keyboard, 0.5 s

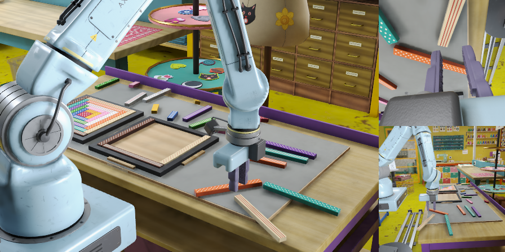R 102 573 1009, 0 100 0, -60 0 -80, 25. Base. Camera 1352, 0 41 91, 100 1 0

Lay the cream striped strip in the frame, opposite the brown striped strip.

> d34 f9 s62 e25
